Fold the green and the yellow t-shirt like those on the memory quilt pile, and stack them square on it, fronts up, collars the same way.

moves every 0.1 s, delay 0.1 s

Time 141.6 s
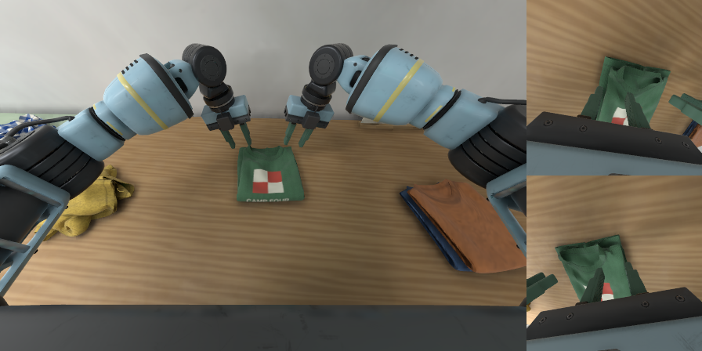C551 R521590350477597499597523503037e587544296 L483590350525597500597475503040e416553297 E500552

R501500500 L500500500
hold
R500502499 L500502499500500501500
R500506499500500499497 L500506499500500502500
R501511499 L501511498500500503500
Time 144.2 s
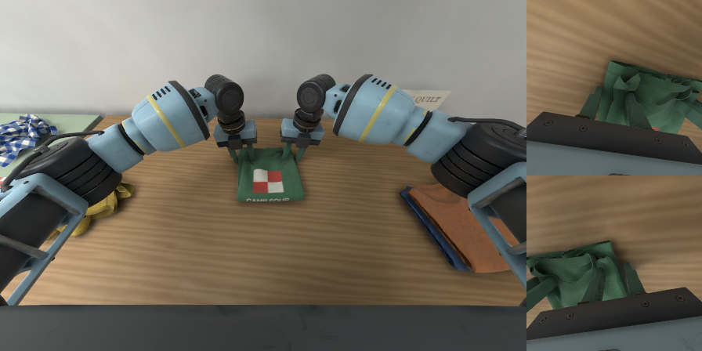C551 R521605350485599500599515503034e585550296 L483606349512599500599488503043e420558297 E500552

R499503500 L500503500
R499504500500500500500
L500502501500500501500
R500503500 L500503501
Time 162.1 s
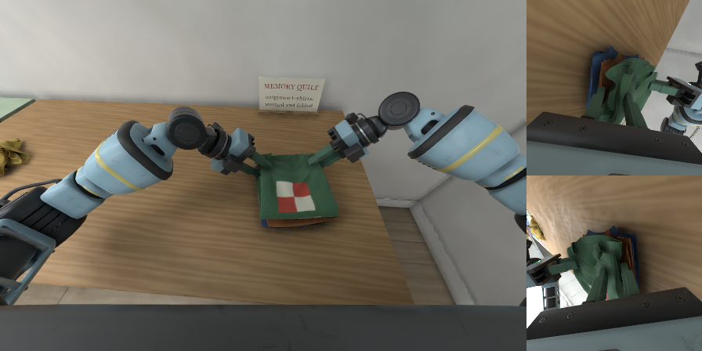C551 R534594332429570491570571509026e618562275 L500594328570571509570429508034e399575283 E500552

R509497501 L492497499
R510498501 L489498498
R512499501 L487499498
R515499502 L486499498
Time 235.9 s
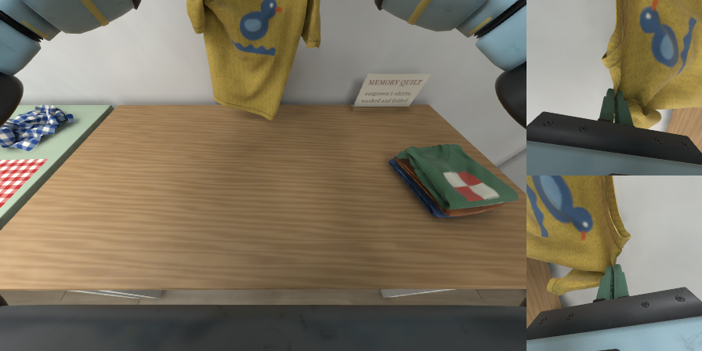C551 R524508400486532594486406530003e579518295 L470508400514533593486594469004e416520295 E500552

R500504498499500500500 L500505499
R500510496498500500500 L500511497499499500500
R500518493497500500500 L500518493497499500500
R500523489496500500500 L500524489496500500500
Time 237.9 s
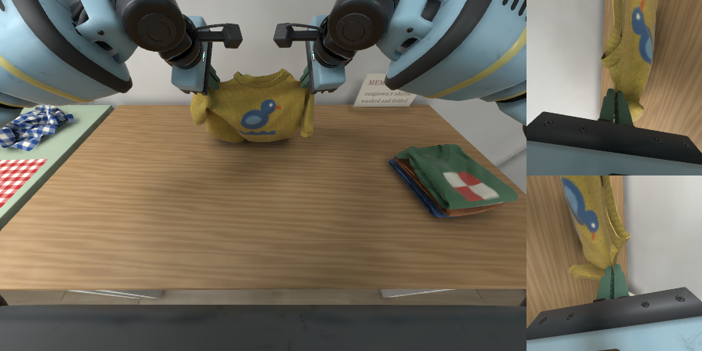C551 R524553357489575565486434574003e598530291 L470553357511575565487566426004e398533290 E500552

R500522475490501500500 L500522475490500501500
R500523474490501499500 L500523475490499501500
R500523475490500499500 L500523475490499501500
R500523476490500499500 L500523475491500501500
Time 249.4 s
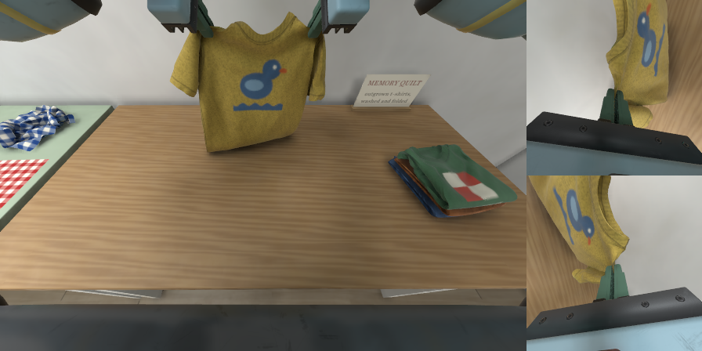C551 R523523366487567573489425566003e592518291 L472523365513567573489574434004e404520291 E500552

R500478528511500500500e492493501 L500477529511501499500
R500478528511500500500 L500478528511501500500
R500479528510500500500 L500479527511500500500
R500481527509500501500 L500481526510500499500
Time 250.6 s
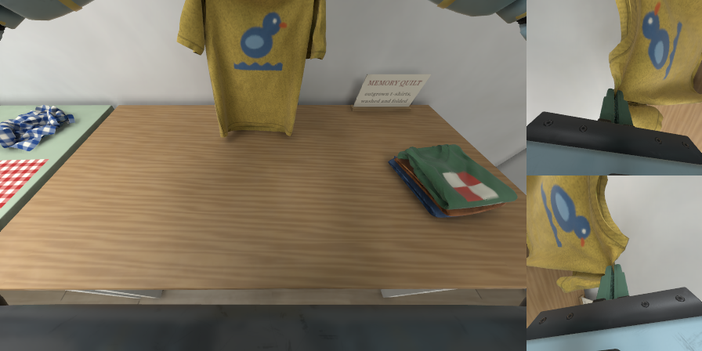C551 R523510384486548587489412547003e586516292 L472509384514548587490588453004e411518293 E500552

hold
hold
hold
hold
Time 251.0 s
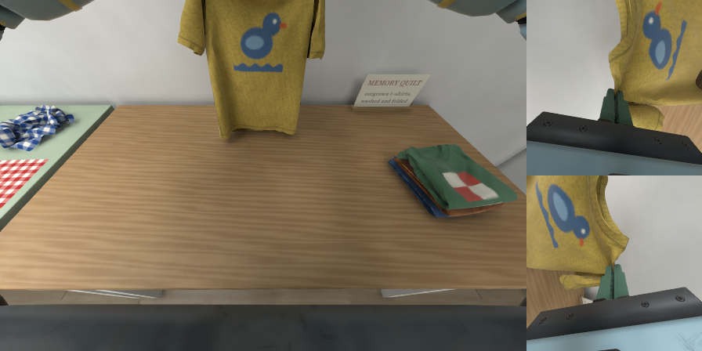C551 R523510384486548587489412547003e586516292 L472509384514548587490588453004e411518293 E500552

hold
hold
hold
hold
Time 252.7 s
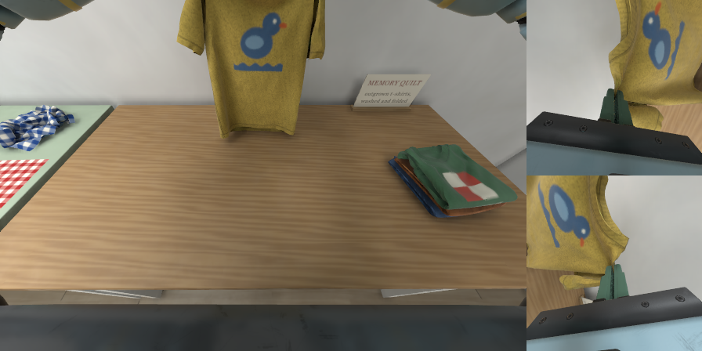C551 R523510384486548587489412547003e586516292 L472509384514548587490588453004e411518293 E500552

hold
R502502499499500500500 L502502499
R505505497 L506505498499500500500
R510509494498500500500 L510509495497500500500
R514512492496500501500 L513512492496499500500
R513513490495500501500 L513515490496499500500
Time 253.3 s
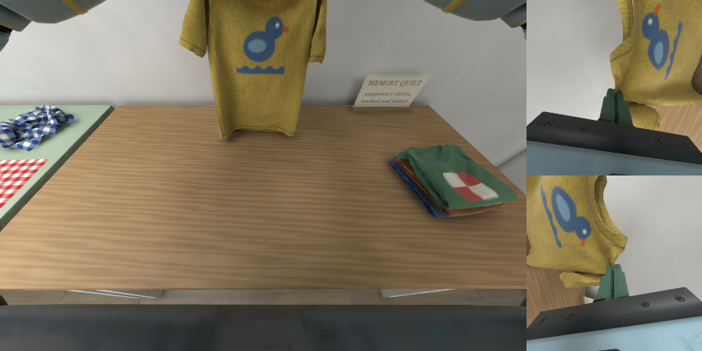C551 R526512382486550585490413549003e590518291 L475512382514550585490587451004e413519294 E500552

R510515488495499500500 L511515488496500500500
R507515486495499500500 L508515486494500500500
R507515484494500500500 L506515485493500500500e499498499
R505515482493500500500e510500495 L505516483493500500500e496499499
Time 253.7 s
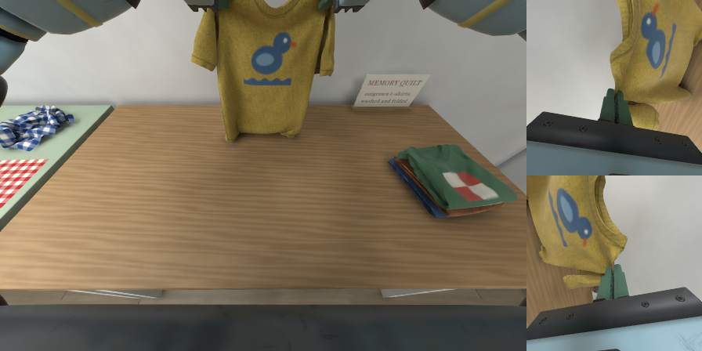C551 R531519377485556581490417555003e596520290 L479519377514557581490582444004e413519294 E500552

R505515482492500500500 L503515481493500500500
R503514481493500500500 L503515480493500500500
R503515480493500499500 L503515480493500501500
R502515480493500499500 L502515480493500501500
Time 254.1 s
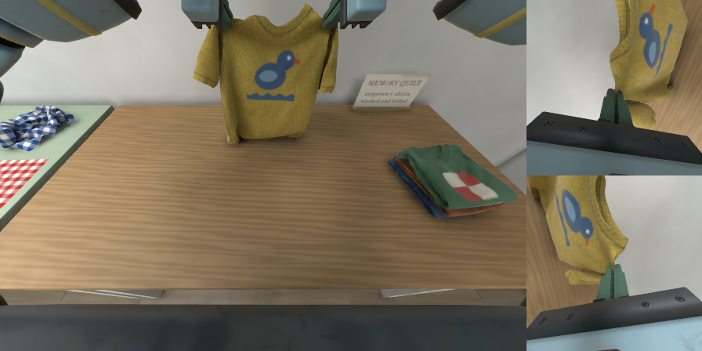C551 R532525369485564575490424564003e600521288 L481525369514564575490577437004e411521294 E500552

R501515480493500500500 L501515480493500500500
R500515481493500500500 L500515481493500500500
R500515482493501500500 L500515482493500500500
R500515482494500500500 L500514482494500501500
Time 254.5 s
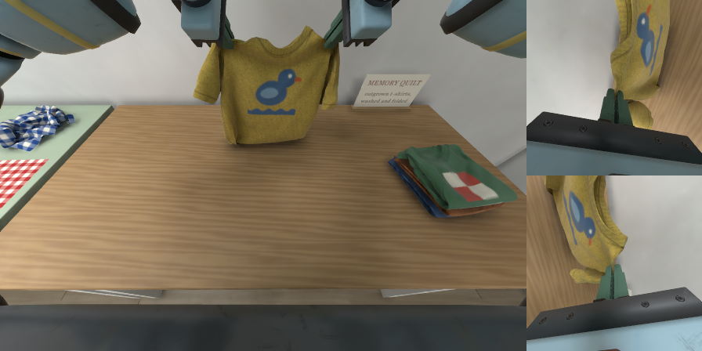C551 R533532360486572568489430571003e603523287 L481532360514571569490570429004e409523293 E500552

R500515481494500499500 L500515481494500501500
R500514481494500499500 L500515481494500500500
R500514481494501500500 L499515481493499500500
R500515481494500500500e505501497 L499514482493499501500
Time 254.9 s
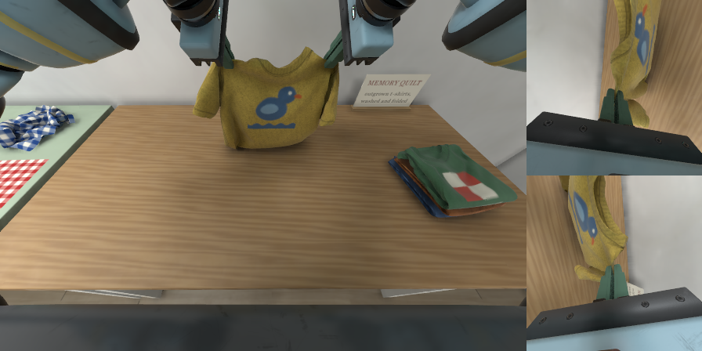C551 R533538352487577562489437577003e605525286 L481538352513577562490563423004e407525293 E500552

R500515481494500499500 L500515481494500501500e497501499
R499514482494500499500 L499515481494500501500
R499514482493500500500 L499514481494500500500
R499515481493500500500 L499515482494500500500
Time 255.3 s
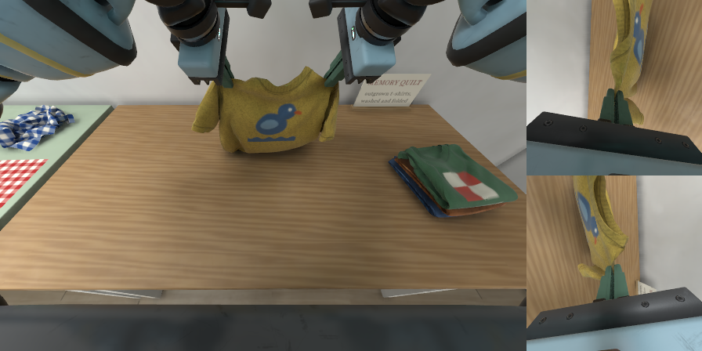C551 R533543345487582556489443581003e607525285 L481544345512582556490557419003e406525293 E500552

R499515481494501499500 L499515482494500501500
R499515481494501499500 L499515481493500501500
R498514481494500500500 L499515480493500500500
R498514481494500500500 L498514481494499500500
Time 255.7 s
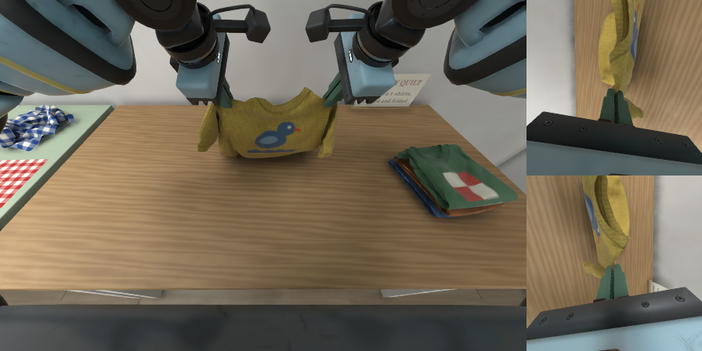C551 R532551335488588547490452587003e608528285 L481551335512587547489548413003e404529293 E500552

R498515481494500499500 L498514482494499501500
R498514481494500499500 L498514482494500501500
R498513484495500500500 L498513483495500500500
R498510488496500500500 L498509487496500500500
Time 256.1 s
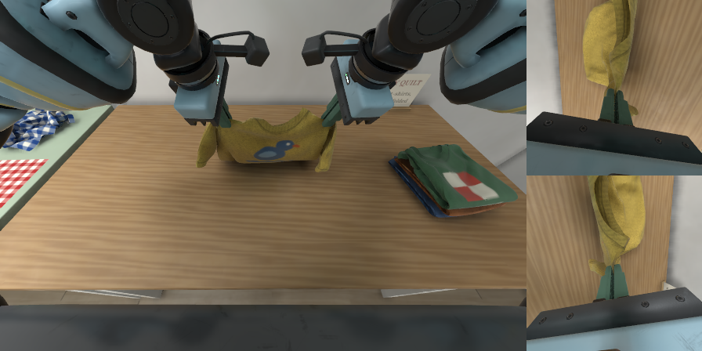C551 R531557327489591539489459591003e609530285 L480557327511591540490541409003e402532292 E500552

R499506492497500500500 L499506492497500500500
R499502496 L500503496
R500501499
L500500500
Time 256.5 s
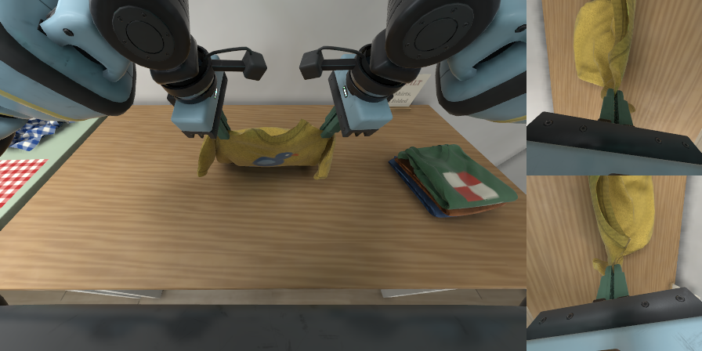C551 R531559324489592536489463592003e609531285 L480559324511592537490538408003e402533292 E500552

hold
hold
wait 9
R501500497499500499500 L501501497499500501500
R502502493498500499500 L502502493498500501500
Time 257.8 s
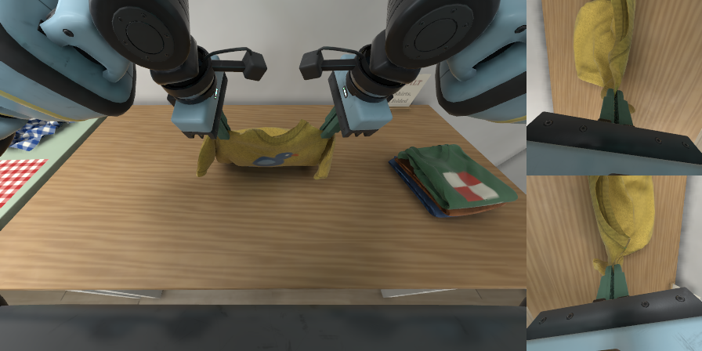C551 R531559324489593536489463592003e609531285 L480560324511592537490538408003e402533292 E500552

R503504487497501500500e505498497 L503503487496500501500
R504505482496501500500e506498496 L503505482495500501500
R504506480495500499500 L503507480495500501500
R502508481494500499500 L502508481495500501500e500499500
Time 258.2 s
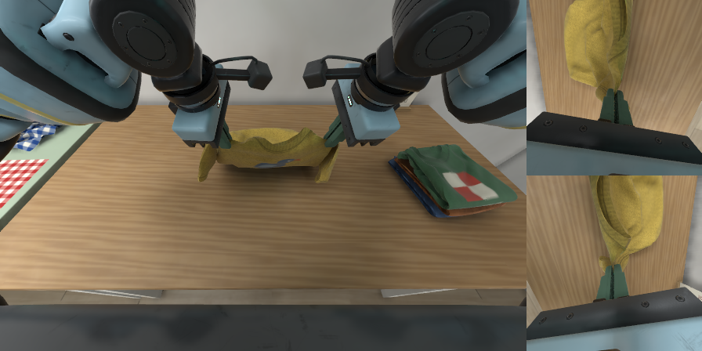C551 R533562317490595531490468594003e611530283 L481562317509595531489532406003e403533293 E500552

R501510483494500499500 L501509483494499501500e499493499
R500510484495500499500 L499509484494499501500e497492498
R498511486496500499500 L497511485495500500500e494498497
R494511488497501500500 L494511488496500500500
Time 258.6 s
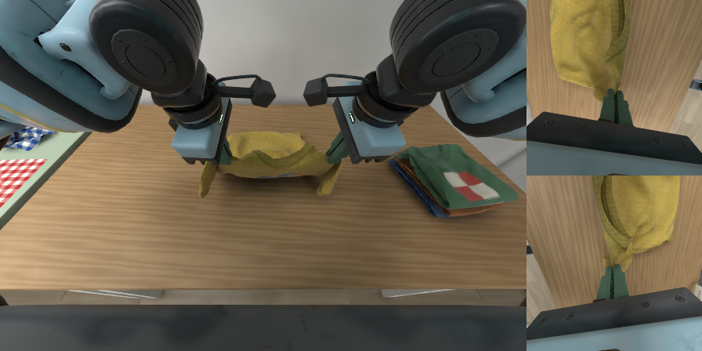C551 R532566310492597524489475596003e611532283 L481566310508597524490524404003e402531292 E500552

R491514489496500500500 L491514489497500500500
R489515490496500500500 L489515490497500500500
R488515490497500500500 L488515490496500500500
R488515490497500500500 L488515490496500500500
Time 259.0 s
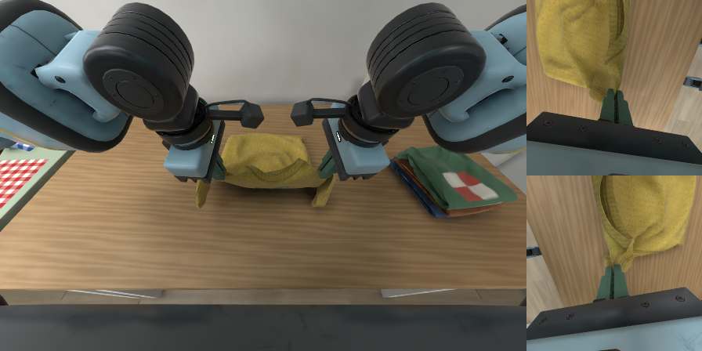C551 R528572305492598519490480598003e608535286 L476572305508598519490520402003e397535290 E500552

R489514490497500500500 L489514490497500500500
R490514490497500500500 L490514490497500500500
R491515490497500500500 L490514490497500500500
R491515490497500500500 L490515490497500500500
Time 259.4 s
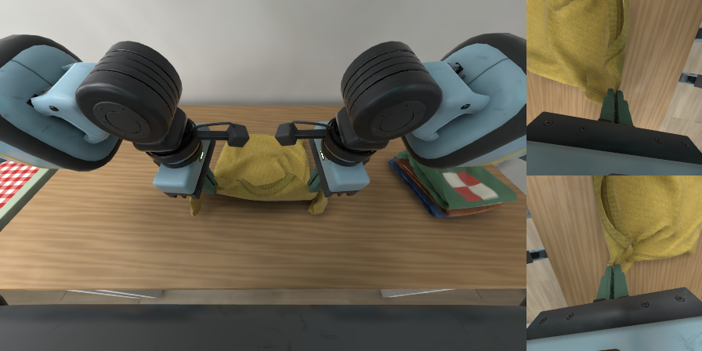C551 R524579301492599514490485598003e604538288 L472579301509599514490515402003e392539287 E500552

R491514491498500500500 L490514491497500500500
R491513492498500500500 L492513492
R493510494498500500500 L494510494498500500500
R496506497 L496506496
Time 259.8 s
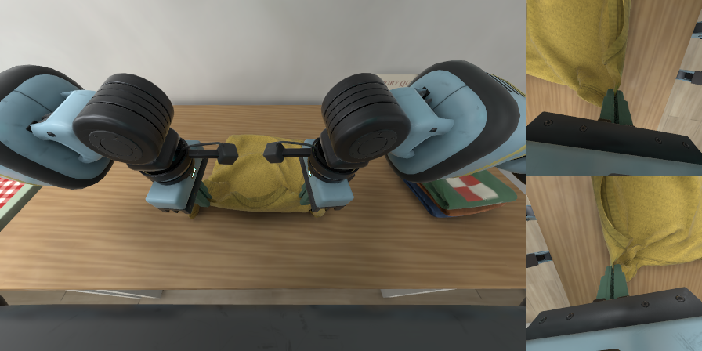C551 R520584298492599512490488599003e602541290 L469584298509599512490513401003e389542285 E500552

R498503499 L498503498
hold
hold
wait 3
R501502499 L500502500
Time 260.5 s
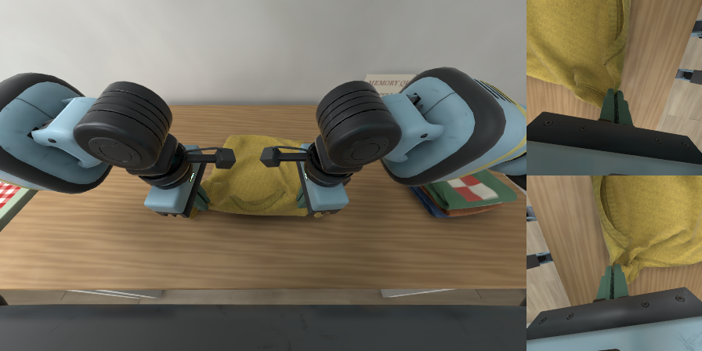C551 R519585297492599511490488599003e601542290 L468585297509599511490512401003e388543284 E500552

R501505498500499500500 L500505498
R501509496499499500500e503502499 L501509496500501500500
R502512494499499500500 L502512495
R503514493 L503514493499501501500
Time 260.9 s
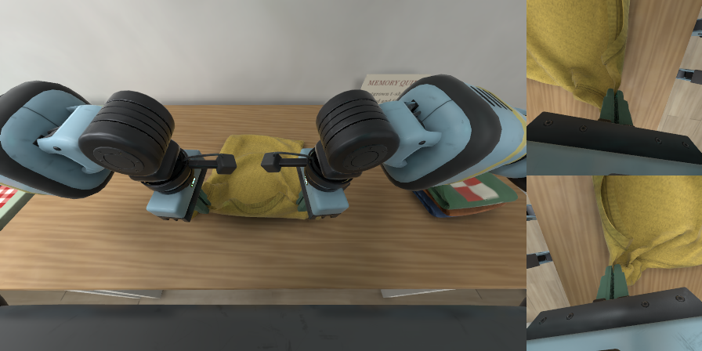C551 R520588295492599510489489599003e602543290 L468588295509599511489512401003e388545284 E500552

R503515492500498500500 L503514492
R503515492499498500500 L503514492500502500500e500505500
R503514491499498500500 L502514492e500505499
R503513491 L502514492499501500500e501506500
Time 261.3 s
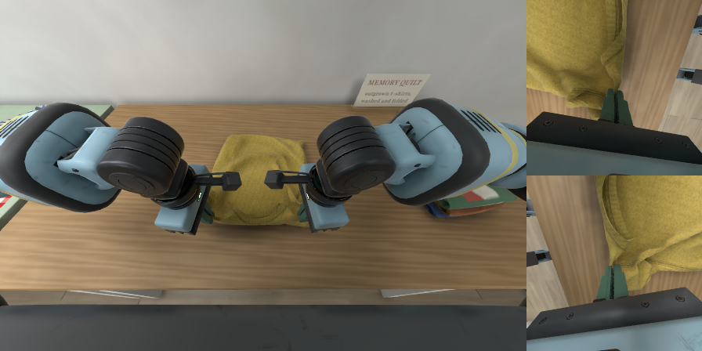C551 R521594292491599509487490599003e603546289 L469594292508599510487511402003e388547285 E500552

R503513490499499499500 L503513490499501501500
R503513490499498499500 L503512489499502501500
R503512489 L503512489
R503511488499499499500 L503512489499501501500
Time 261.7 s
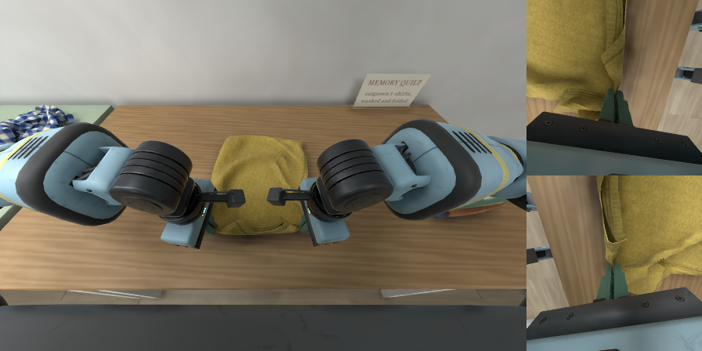C551 R522600288492599508484491598003e604549288 L470599288507599509485510402003e389550285 E500552

R503510489499499499500 L503510489499502501500
R502507492 L502507492
R501505495500499500500 L501505495
L501502497
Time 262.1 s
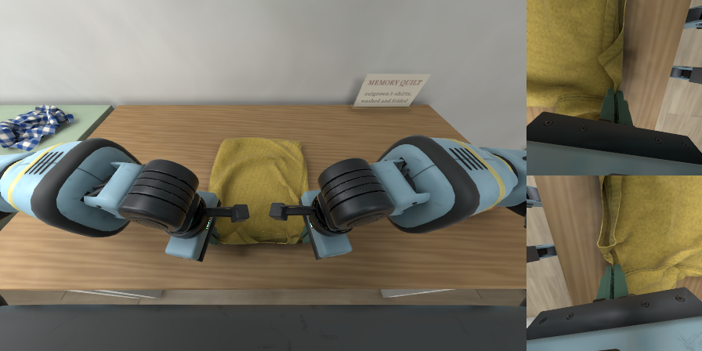C551 R523604284493599507482491598003e605552287 L471604284507599508483509402003e391553286 E500552

hold
L500500500
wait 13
R500500500500500500518 L500500500500500500517
R500499501 L500499501
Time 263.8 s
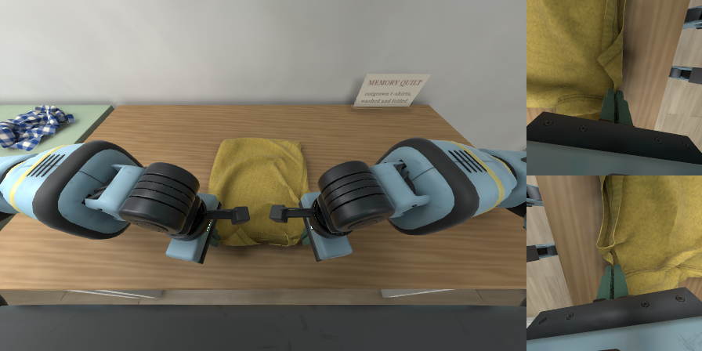C551 R523604284493599507482491598003e605552287 L472604284507599508483509402003e391554286 E500552

R500496502500500500516 L500496503499500500520
R500491504498502500500 L500491504497498499500
R500488505495504501500 L501487505495497498500
R499487505494505502500 L501487505494496498500
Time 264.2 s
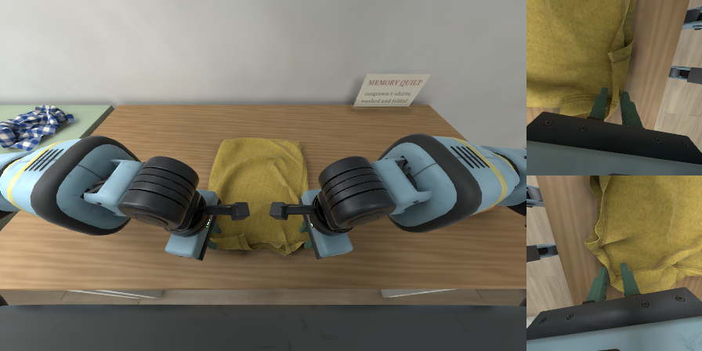C551 R523601285493600505484493599024e605550287 L472601285508600505485506401023e391552286 E500552

R498489506494505503497 L502489506494495498500
R496494509494505502500 L503494508495495498500
R494498511495505502495 L505498511495495498493
R492500513495505502500 L508500512495495498500
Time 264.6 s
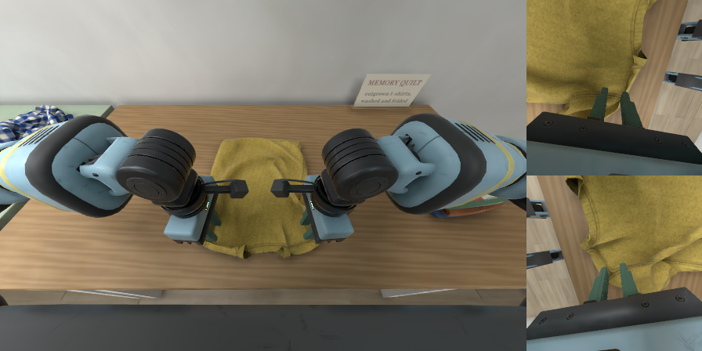C551 R522597288489599497492502600016e605550287 L473597288511599497492498400023e391551286 E500552

R491500513496505501500 L510501513495495498494
R491501511496504501500 L509502511496496499500
R492503509497503502496 L508503508497497499500
R493508506498502502500e497503501 L507508506498498498500
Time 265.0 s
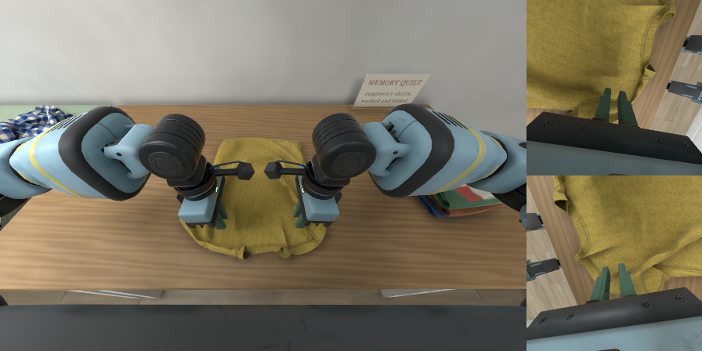C551 R519597293487599492498508600016e603551288 L476598293513599492498492400014e393552287 E500552

R494513505 L506514505
R496515503499500501500 L503516503500500499500
R499514501 L501515501
R500510500 L500510501
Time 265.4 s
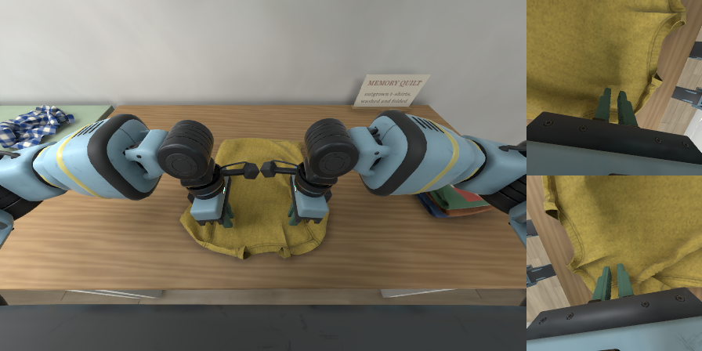C551 R516602295485598490499510599012e601553289 L479603295515598490499490401014e395556288 E500552

R500506500 L500506500500500500500
R500503500 L500503500
hold
hold
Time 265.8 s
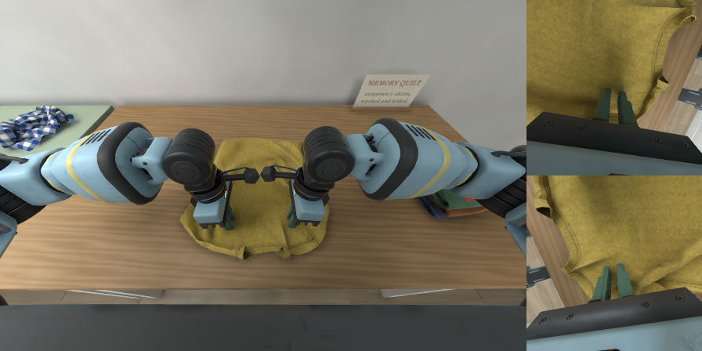C551 R516606295485598490499510599012e601555288 L479606295515598490499490401014e395558287 E500552

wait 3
R500501500
R500502500501500500500 L500500499500500499500
R499502500 L501501499
R499502499
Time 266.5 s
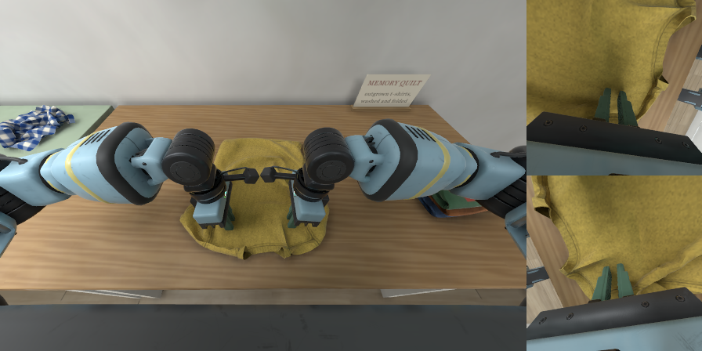C551 R516606295485598491499509600012e601555289 L479606295516598490499490401014e394558287 E500552

hold
R500502499500500500512 L500501500500500500510
R500502498501500500500 L500501498501500500500
R500502496502500500514 L500501496503499500516
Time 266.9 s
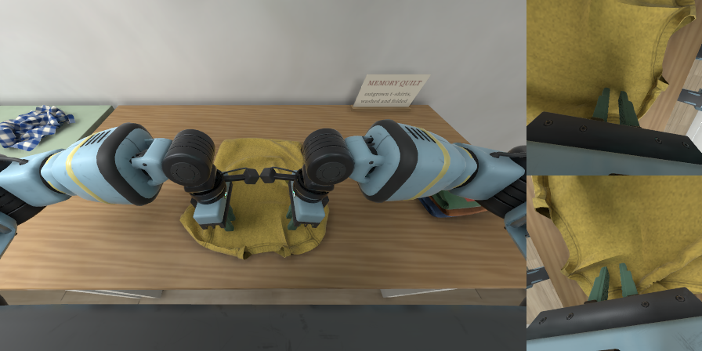C551 R516606295485598492499508600024e601556289 L479606295516598491499491400024e395558287 E500552

R500502495502500500500 L500502495503499500500
R500502495502500500510 L500501494502500500511
R500501493502500500500 L500501494501500500500
R501502494501500500510 L500501495501500500510
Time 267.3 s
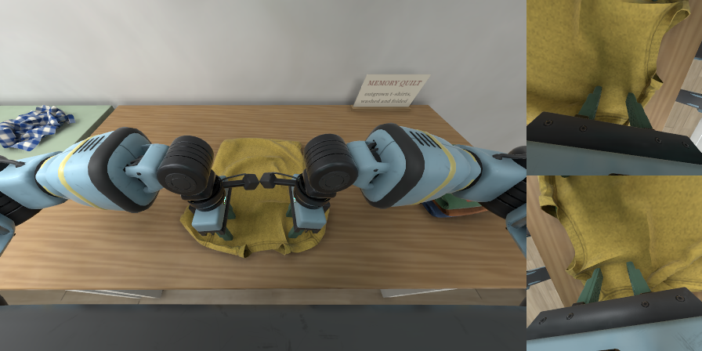C551 R516606292485599495499504600044e602555288 L479606292516599495500495400044e394558287 E500552

R500501494501500500500 L500501494501500500500
R500501494501500500510 L500501494501500500510
R500501494 L500501494
R500501494500500500511 L500501494500500500510
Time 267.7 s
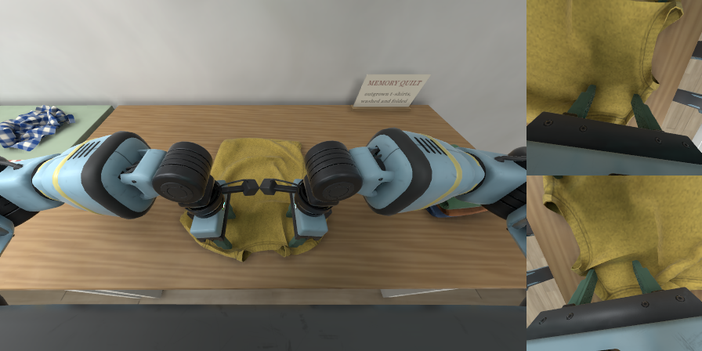C551 R516606290485599497499503600064e602556288 L479606290516599496500496400064e394558286 E500552

R500502494 L500501494
R500502495500501500510 L499501494500500500510
R500501494 L500501494
R500501494500500500510 L500501494500500500510
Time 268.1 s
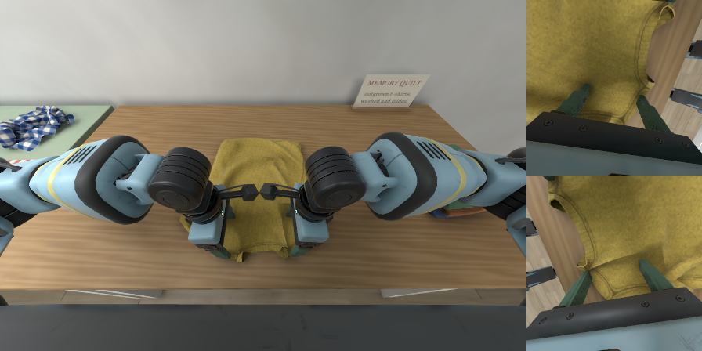C551 R516606287485599498500502600084e602556288 L479606287516599497500497400084e393559286 E500552

R500501494 L500501494
R500502494500500500510 L500501494500500500510
R500501494 L500501494
R500501494 L500501495
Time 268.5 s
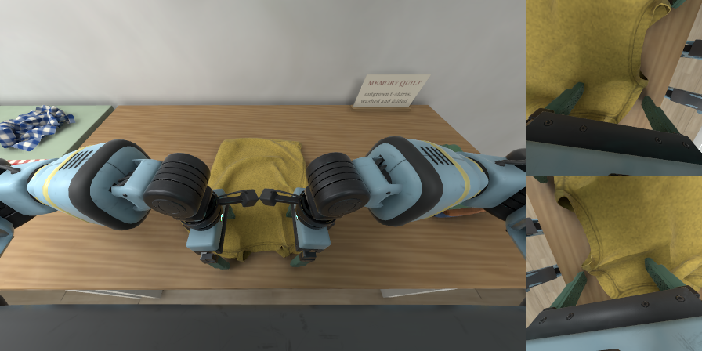C551 R516606285485599499500501600104e602556288 L479606285516599498500498400104e393559286 E500552

L500501496
hold
R500502499
hold
hold
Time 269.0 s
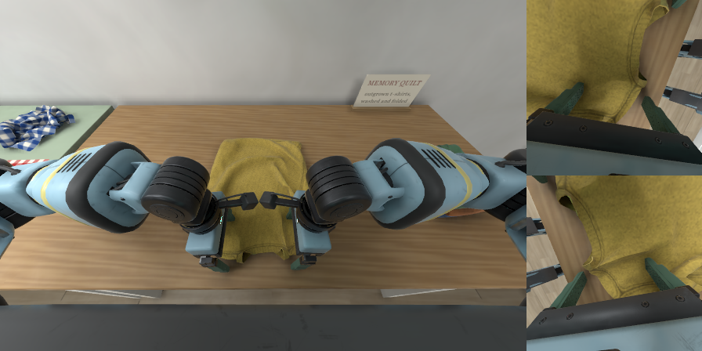C551 R516606284485599499500501600104e602557288 L479606284516599498500498400104e393559286 E500552

R501497499 L500497499
R501492499498500500500 L500492499
R502485501498500500500 L498484500499500501500
R504480501498500500490 L496479501499500501490
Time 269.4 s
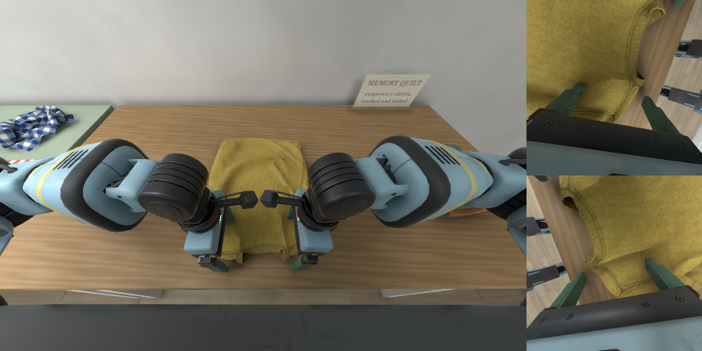C551 R517603284485599497500503600104e602555288 L478603283516599497500497400104e393557286 E500552

R507479501 L493478502500500501500
R510479502500500499484 L489480502501500502487
R515481504501500498500 L483481503501500502500
R519483505501500497488 L478483504501500502488
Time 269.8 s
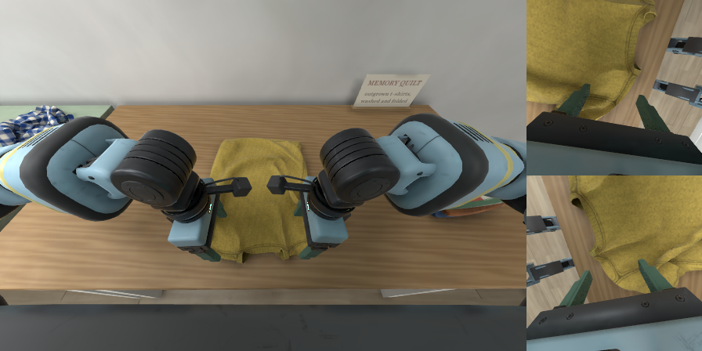C551 R521594285486599497500503600083e606549287 L473594284513599498500498400083e390551285 E500552

R521486505501500497500 L476486505501500503500
R522487505502500498490 L475488505501500503490
R523490506501500498500 L476490506501500502500
R523492507500500497491 L476492507501500502491
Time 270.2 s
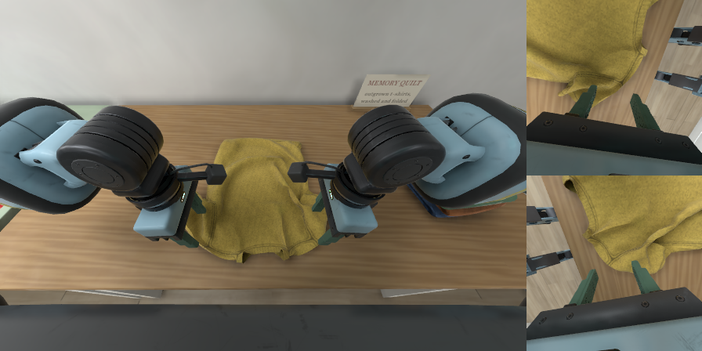C551 R531588287489599499500501600061e613546282 L463588287510599499500499400061e382547280 E500552

R524493508500500497500 L476493508500500503500
R524494508500500498492 L476493509500500503491
R524495509500500498500e518493485 L476495509500500502500
R523497509500500498496 L477497509500500502500e486493485
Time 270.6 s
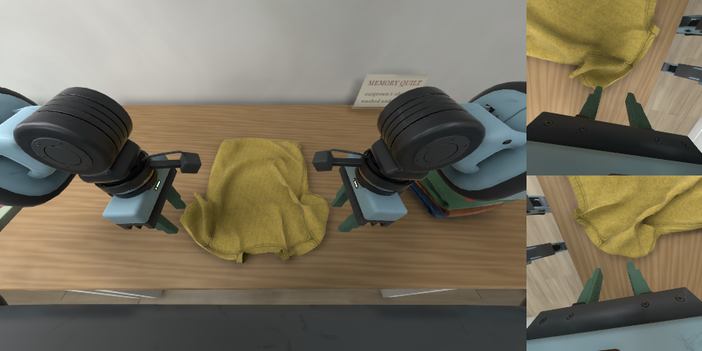C551 R541585291493600499500501600044e620543276 L452585290507600500500500400043e375545273 E500552

R518498507500500498500 L482498507
R512500505 L489499505500500501500
R506500503 L495500503
L499500501500500501497
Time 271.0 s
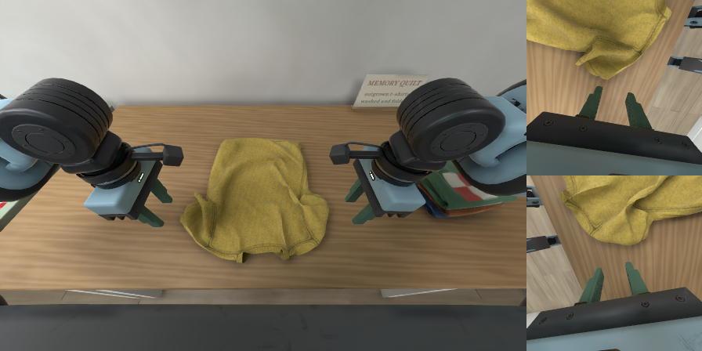C551 R547585293494600499500501600040e623543273 L447585293505600500500500400043e372544270 E500552

L500500500
hold
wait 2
R498500502500501500500 L500500502500498500500
R497501506500503500497 L501500504500495500497
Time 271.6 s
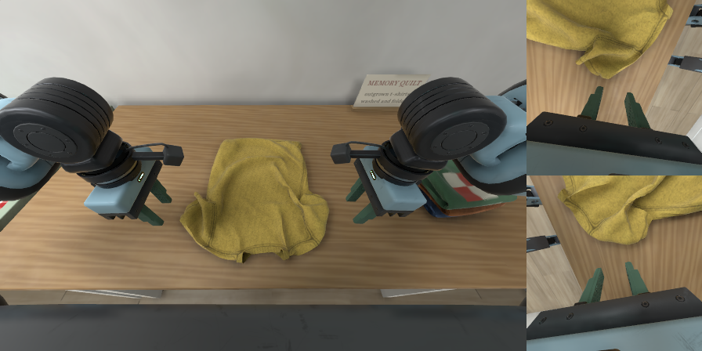C551 R547585293494600499500501600040e624542273 L447585293505600500500500400040e372544270 E500552

R494501511499506499500 L502501506499491500500
R492501514499509499497 L502502509499487500500
R491502515499511499500 L502502510499485500500
R492503515499511500500 L503502510499484500497
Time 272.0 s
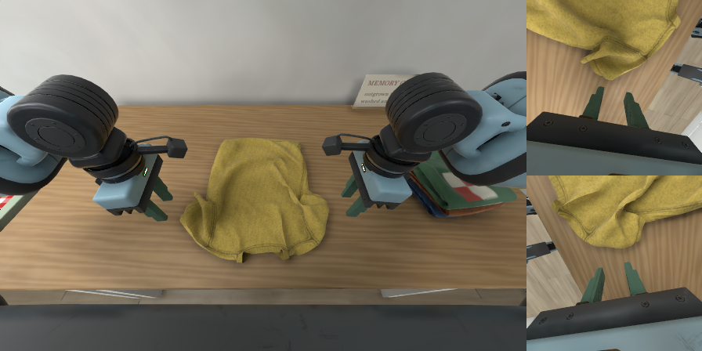C551 R544585298495600499511502599036e619543277 L447585296505600499516499401037e374544272 E500552

R492503515500511500500 L503503509499484500500
R493503515500511499496 L502504509499484500500
R493504513499511499500 L502505508499484500500
R493505512499511500500 L502505508499484500497
